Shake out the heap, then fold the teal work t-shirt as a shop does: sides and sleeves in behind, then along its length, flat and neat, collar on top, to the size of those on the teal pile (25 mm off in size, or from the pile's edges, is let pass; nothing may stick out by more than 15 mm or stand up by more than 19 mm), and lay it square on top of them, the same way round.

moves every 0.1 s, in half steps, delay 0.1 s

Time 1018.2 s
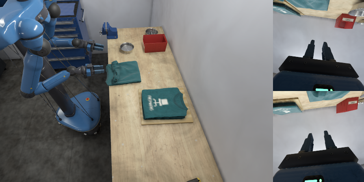C554 R437727461594520528470505595038e315727404 L429727525598520496505495600029e297729552

R541510511476496523507 L543506501518506527514
R540508509476496523500 L540506500518504527500
R539504508476496523507 L537506502518504529507
R534502506476496523500 L535506503517504530500
R533504504476496523507 L535504503517502530507
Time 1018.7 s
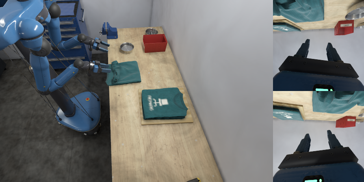C554 R449729464586545525464519591059e334738418 L440729525589545498512481597059e318739542

R533506504476496523500 L535504503518502529500
R533506504477496522504 L533506504518504527504
R532504507478490519500 L532504502516512523500
R529504508481480516504 L531502500514520520503
R529504508482476513500 L530504501515524517500
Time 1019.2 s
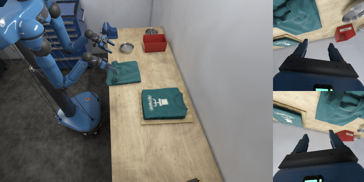C554 R459731466572567518451531581074e362743431 L451731526574567501527469591073e349743536

R528504507482476513503 L529506499514524515504
R528506507482476513500 L529508499513524518500
R528508507482476513504 L529508499513524518504
R528510507482476513500 L529510499515524517500
R528510507482476513504 L527510500515522517504
